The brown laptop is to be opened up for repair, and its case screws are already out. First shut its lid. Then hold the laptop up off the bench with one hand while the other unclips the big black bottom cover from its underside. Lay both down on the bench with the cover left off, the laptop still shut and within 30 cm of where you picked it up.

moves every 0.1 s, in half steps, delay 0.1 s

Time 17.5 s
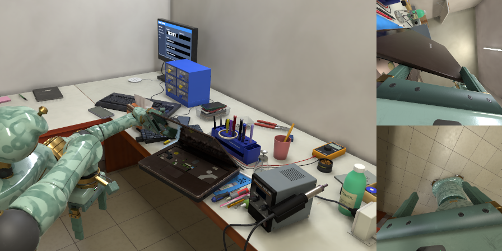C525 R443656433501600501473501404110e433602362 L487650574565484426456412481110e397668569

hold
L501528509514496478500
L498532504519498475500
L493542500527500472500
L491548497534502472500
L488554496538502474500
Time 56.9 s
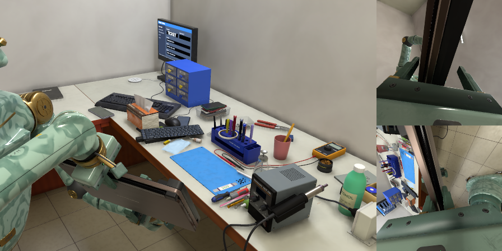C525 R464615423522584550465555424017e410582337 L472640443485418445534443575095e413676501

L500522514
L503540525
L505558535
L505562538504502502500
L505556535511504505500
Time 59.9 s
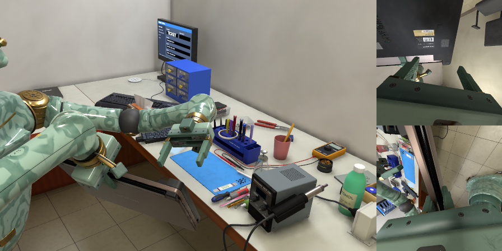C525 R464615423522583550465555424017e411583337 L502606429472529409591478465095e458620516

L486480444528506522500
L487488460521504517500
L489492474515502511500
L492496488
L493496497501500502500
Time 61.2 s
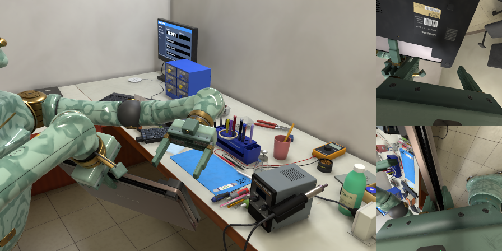C525 R464615423522583550465555424017e411582337 L499603418462541417591501459095e462605499

hold
hold
L494502492
L493508483
L491514477498498501500
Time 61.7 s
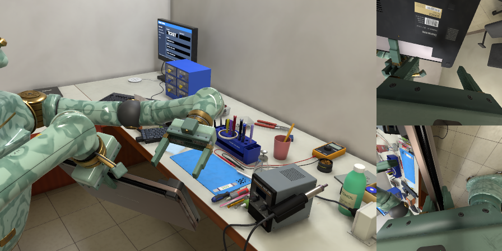C525 R464615423522583550465555424017e411582337 L499603417462541417591501459095e462606499

L492516474
L491518472497498499500
L491518472
L490514475497498499500
L492510481
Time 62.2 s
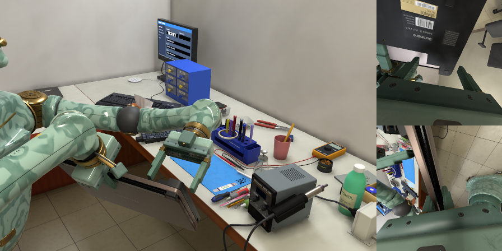C525 R464615423522583550465555424017e411583337 L497608410463540416592501460095e462610496

L494504492
hold
L496498501500500500492
hold
L494498499499500498492
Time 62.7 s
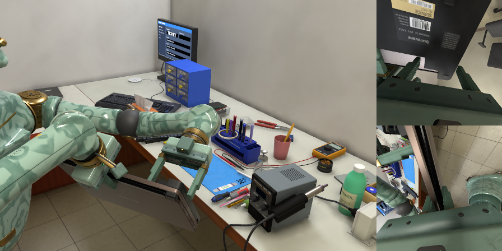C525 R464615423522584550465555424017e411583337 L497610408463539415592501460087e461612495

hold
L497498499500500500492
hold
L497498499500500500492
hold
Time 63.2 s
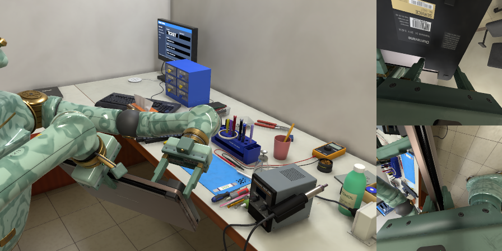C525 R464615422522584550465555424017e411583337 L497610407463539415592501460071e461612495

R497486499 L494496499499500498492
hold
hold
L496498501
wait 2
L498492508
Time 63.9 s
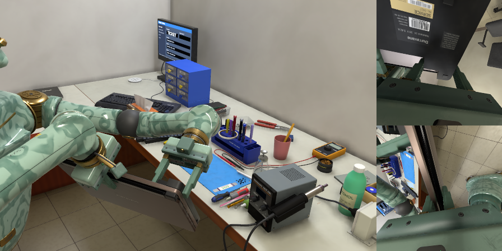C525 R463615423522584550465555424017e410582337 L497610407463538415592501460067e461612495

L501486516
R497488499507500495500 L504482524
L506480530
L508476533
L510474539
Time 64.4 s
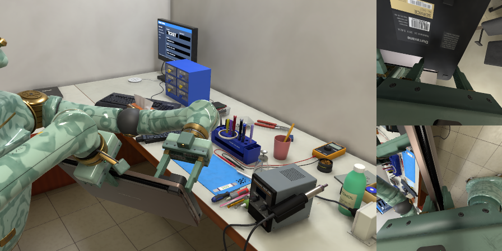C525 R465614424523583551469556423017e411582337 L498608410468539414593498464067e461612498

L510472542502508506500
L508474529
L508476529
L505480525
L502486513
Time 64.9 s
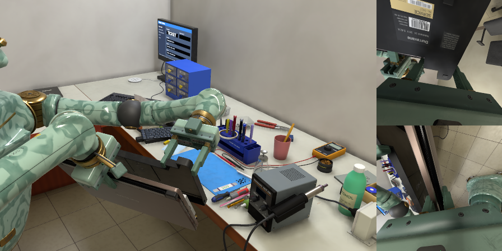C525 R464615423523583551466556424017e410583336 L502602419464538415592499460067e462606499

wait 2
L496496501
hold
L493496505503502498500
L492498510504506492500
L488500518505510482500
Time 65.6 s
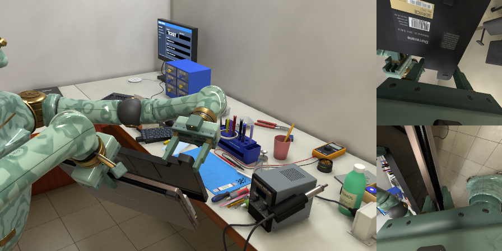C525 R464615423522583551466555424017e410583336 L502601420464539415592499460067e462604500

L485504525506512474500
L475510537507514471500
L465514548508516470500
L456520560511518470500
L448524570512520472500
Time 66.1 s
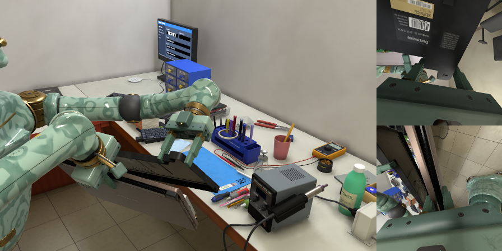C525 R464615422522583551466555424017e410583336 L497604428466552422583478449067e461604509

L444528580512520472500
L440528585512520475500e472516583
L438528589513520476500
L438528594515520480500
L438526596515520483500
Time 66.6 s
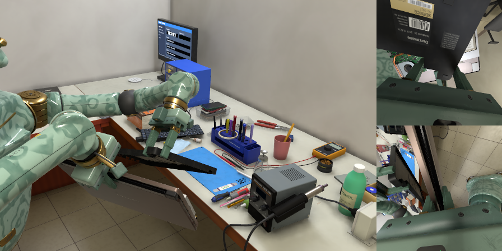C525 R464615423522583551466555424017e410583336 L484612449469568433565463433067e455608532

L439526598515520483500
L442526596515518483500
L442524596514518485500
L445522599515518487500
L446520601515518487500
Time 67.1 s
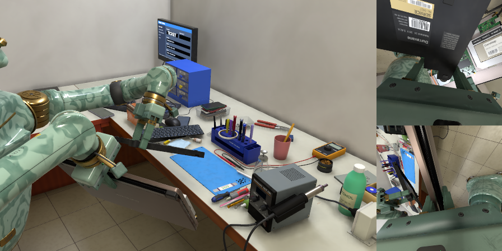C525 R464615423522583551466555424017e410583336 L469621475472580447545462419067e440607553

L447520602515518487500
L448518601515518490500
L451516602515518490500
L455516604515518490500
L455516607515520490500
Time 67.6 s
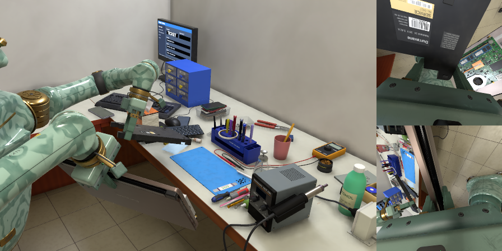C525 R464615423522583551466555424017e410583336 L456627502474588461526468409067e420603569

L455514607515520490500
L459512606516520491500
L462512607516518491500
L465512607516520491500
L464510610516522491500
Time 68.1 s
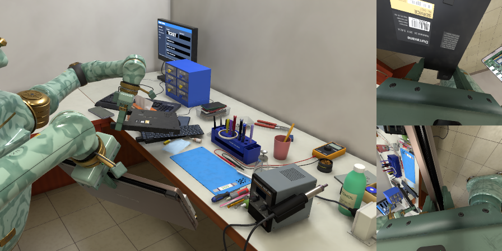C525 R464615423522583551466555424017e410583336 L445632530476594477505477403067e396597577

L467508610514522493500
L469506614514522493500
L472506614517524493500e441468492
L476506614517526493500
L479504614515530494500
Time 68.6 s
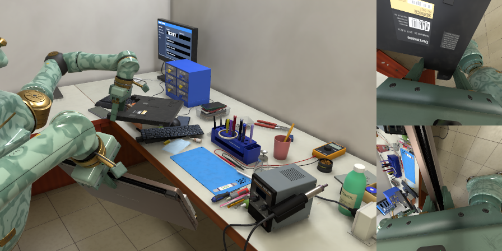C525 R464615423523583551466555424017e410583336 L437635560478597493481489402067e378588576

L481504617517530493500
L484504613518532495500e473486492
L486502610517534496500
L490502602513534498500
L495504591512534496500
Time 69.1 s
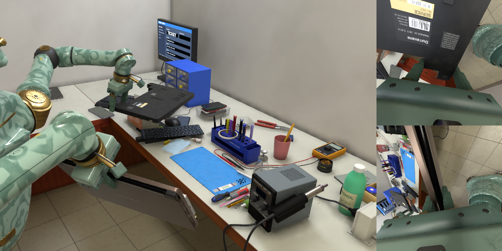C525 R464615423522583551466555424017e410583336 L433637590482598511452501412067e371582574

L499504579511536498500
L499506569509536499500e494510502
L501508558508536502500
L501510548507536500500
L501512533506534501500
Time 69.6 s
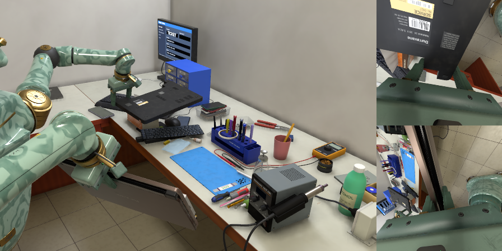C525 R464615423523583551466555424017e410582336 L432640610486596524425506434067e371582574

L500512522504532502500
L499508513501524502500
L500504507500514500500
L499500503499506496500
L498498501
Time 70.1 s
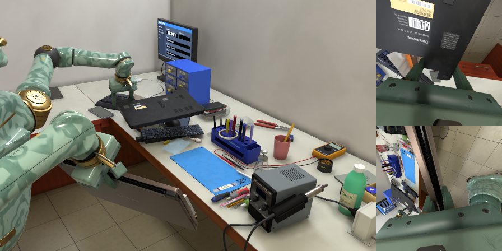C525 R464615423523583551466555424017e410582336 L433643616490595530411504456067e371582574

hold
L497496499499500496500
hold
L497496499499500496500
L498498501
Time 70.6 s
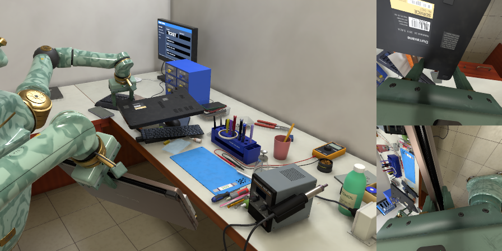C525 R464615423522583551466555424017e410582336 L433643616491595530410505457067e370582574

L500510500
L499526498499500496500
L497548499e497528507
L497568499e501536509
L497578499e506534508
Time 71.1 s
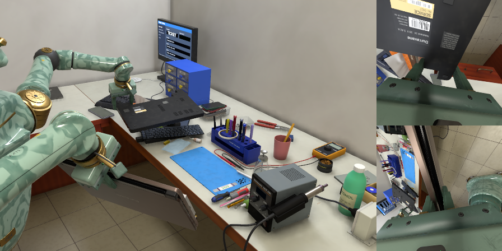C525 R464615423522583551466555424017e410582336 L433650616492595530410506456067e370585575

L497576499e507532507
L497566499498500494500e507530507
L496556501e503524505
L496550501e505520504
L497548499e508522504
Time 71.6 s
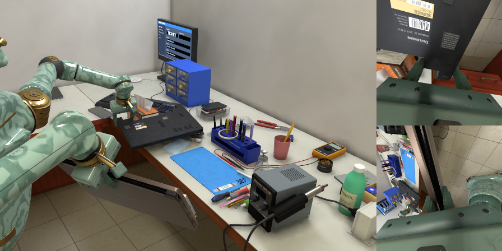C525 R464615423523583551466556424017e410582336 L433670616493595529411507456067e373593576

L499540498
L497530499499502496500
L497522499
L499518498
hold
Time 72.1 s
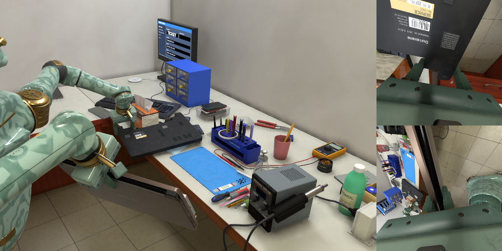C525 R464615423523583551466555424017e410582336 L433680616494595529410507456067e375597577

L500500500
hold
hold
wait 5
L500502500
L499504498
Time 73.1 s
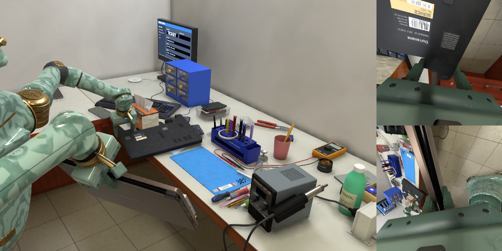C525 R464615423523583551466555424017e410582336 L433682616494595529410507456067e376597577

L499504498
L499506498498500501521
hold
hold
hold
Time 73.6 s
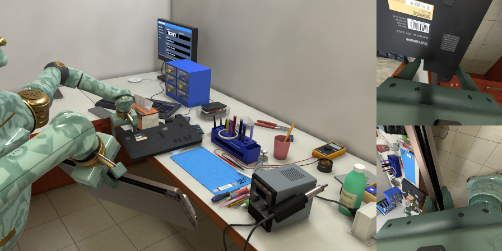C525 R464615423522583551466555424017e410582336 L433684616494596529410508456088e376598577

hold
hold
L498496501
L497484499
L498468497
L500450493e486486497
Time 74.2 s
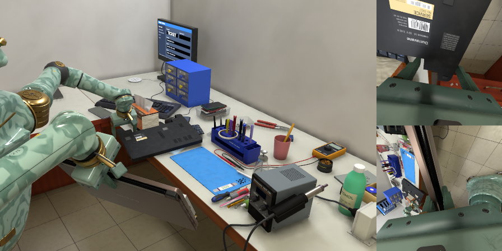C525 R464615423523583551466555424017e410582336 L433683616494596529410508456088e376597577

L502436492501500502500e485482496
L500422490e487474495
L502416489501500502500e488470494
L502432492501500502500e495476496
L501456494499500503500
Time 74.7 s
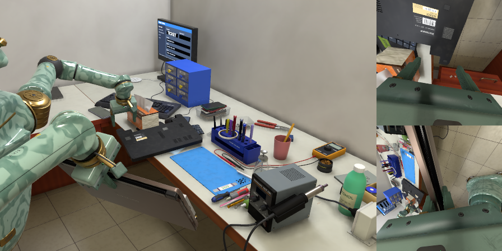C525 R464615423523583551466555424017e410583336 L434665614493595530410507456088e372591576

L498478497
hold
hold
hold
hold
L498494497497498502500
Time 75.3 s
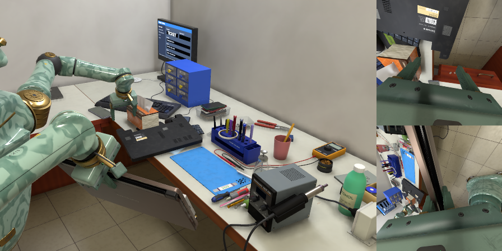C525 R464615423523583551466555424017e410583336 L434659613492595530410506456088e371589576

L497488492491496508492
L497482482483492514500
L498478470476490519492
L500478454473488521500
L502480440473488521493
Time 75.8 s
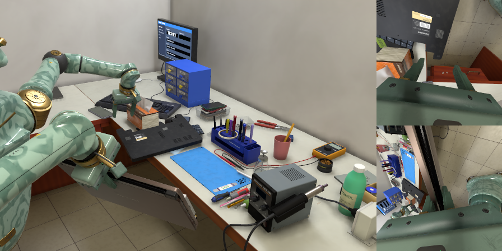C525 R464615423523583551466556424017e410582336 L434655608479597515413489451072e377587576

L503484427472488522500e543502502
L505488419472488522500e543508502
R496488501507498500500 L509492411472488522500e544510501
R496486501508496502500 L512494404472488522500e544516501
R497486499508496502500 L513498399471488525500
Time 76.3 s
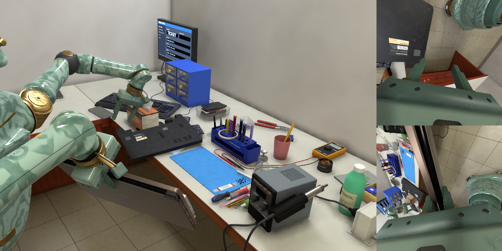C525 R463614423520583552466556424017e410583336 L436652586459590487424459449065e389587576

R497486499508498502500 L514500393470488523500
R496486501508496504500 L517502391472490522500
R496486501508496504500 L519502387472490522500
R498486501508496502500 L520506389472488522500
R497486499508498502500 L520506389472488522500
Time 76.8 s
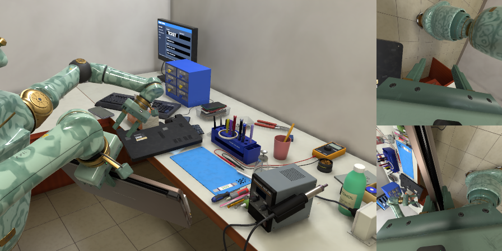C525 R463614423514583554466555424017e411583337 L441653557443572460441431458065e401594575

R496486501509498503500 L520506389472490522500
R496486501509496503500 L522508388470490520500
R497486499507496503500 L524510391470490520500
R497486499507498503500 L526510390472488522500
R496486501508498502500 L527510391472488522500
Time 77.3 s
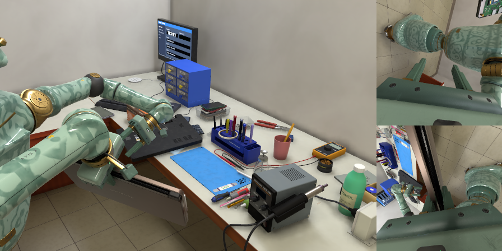C525 R463613423508582556466555424017e412584338 L447655527435546439461411475065e413607572

R494480499511496502500 L528510393472488522500e549550469
R496480498512496504500 L528510396472488522500e544554465
R497482499511498502500 L527510399470488520500e540560460
R497488499509498503500 L526512404470488520500
R496486501509496503500 L527510409472488522500
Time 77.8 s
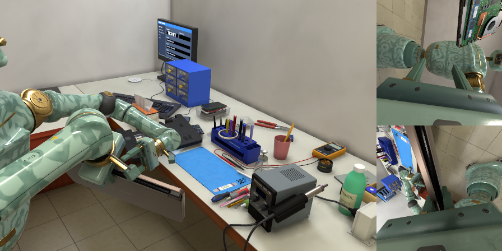C525 R462611423503580560467557425017e413585339 L455658499435512425484401498065e425623563

R496488501508496504500 L527510413473490521500
R497486499509498503500 L527510413472490522500
R497486499509498503500 L525508420472488522500
R496486501509498503500 L525508424473488524500
L524508432473488524500
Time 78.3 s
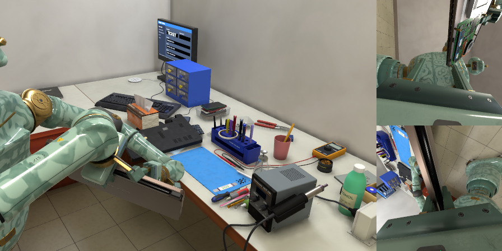C525 R462610423498579562467558425017e414585340 L462660478442481421502402521065e433640548

L523506438472488522500
R497490499507500500500 L520504445472488522500
R497490499508498502500 L521502449473490524500
R497490499 L518502456473490524500
L517498461472490522500
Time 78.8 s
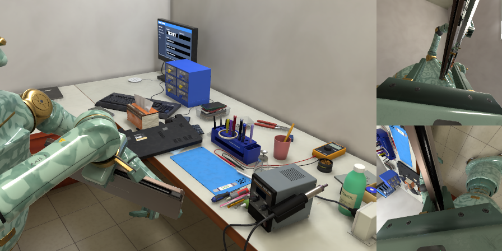C525 R462610423496578563467558426017e414586340 L469662461459446426522416549065e435653530

L514496468472490522500
L512498475473490524500
L510496483473490524500
L509494492474492523500
L504494495481494515500
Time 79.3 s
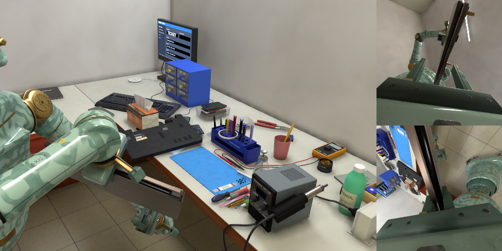C525 R462610423496578562467558426017e414586340 L473661454479422441532438571065e432662516

L501494497488496511500
hold
L498498501498498501500
hold
L497498499500500500500
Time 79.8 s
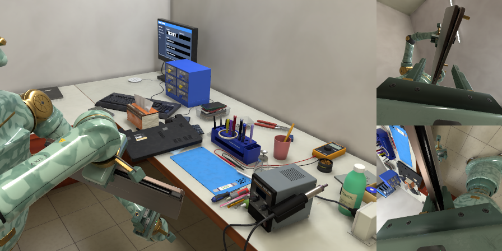C525 R462610423496578562467558426017e414586340 L473661453486416447534446577065e430665513

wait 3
R498488501
hold
hold
R496490501
hold
L499490498
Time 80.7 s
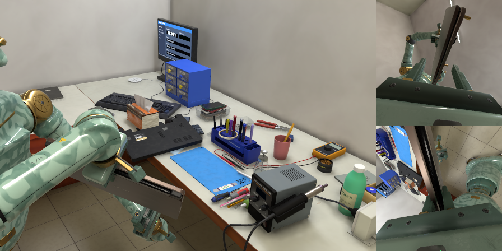C525 R462610423496578562467558426017e414586340 L473661453486416447535446577065e429665513

L500474493502500499500e508492522
L501456484505498497500
L502442479507498495500
L500438476
L493444473503500498500
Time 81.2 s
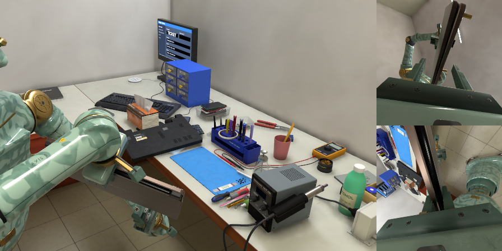C525 R462610423496578562467558426017e414586340 L474652450486418444533443575065e431662519

L491454472
L491464477
L494476485
L495488493
hold
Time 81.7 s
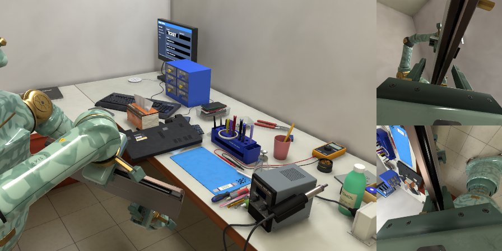C525 R462610423496578562467558426017e414586340 L473642444485419443533442575065e432660522

hold
L498498501499500498460
L497498499499500498460
L497498499500500500460
L496498501500500500475
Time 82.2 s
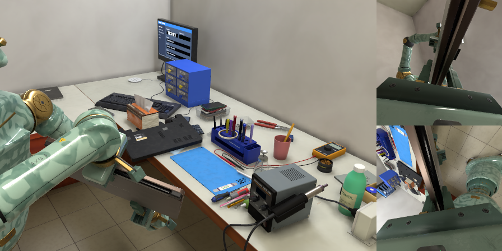C525 R462610423496578563467558426017e414586340 L473641443485419444532442575025e432660521

hold
hold
hold
hold
R498496501498500501528
hold
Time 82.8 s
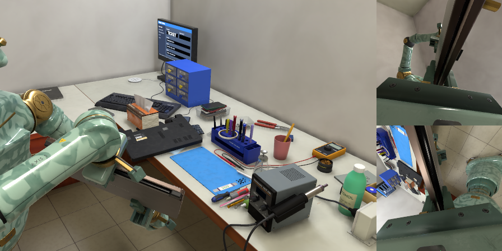C525 R462610423496578563467558426020e414586340 L473642443485419443532441574020e432660522

L501490502
hold
hold
R496500501
R497492495
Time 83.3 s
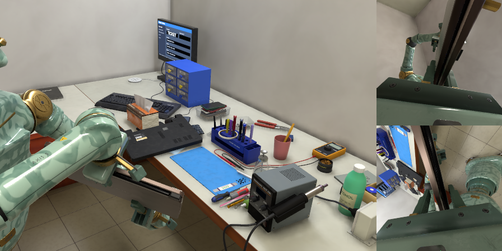C525 R462609423495578562467558425045e414585341 L473643444483421442531440573020e432660522

R497480485
R498466477
R499454467
R500442458
R502434450 L498490501493500505500
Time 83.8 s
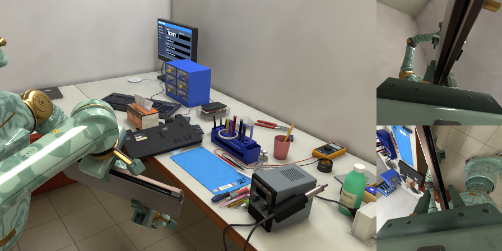C525 R463602417495578562467558425045e412582339 L473642444483420442531440574020e433660522

R500444458 L504492512484500509500
R496472481 L512496531471500515500
R498492497 L521500544465500519500
L526502548464500522500
L527502549466500521500
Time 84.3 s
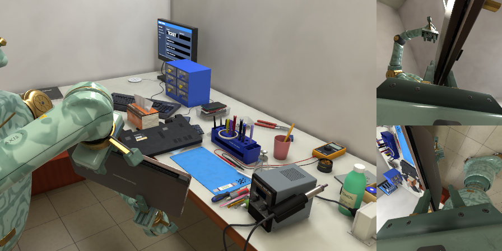C525 R463593410495578562467558425045e410577338 L476643451489409460536458583020e431663516

L530504550465500519500
L532504550466502518500
L532506550468502520500
L533506555468504520500
L531506556469506519500e503500491
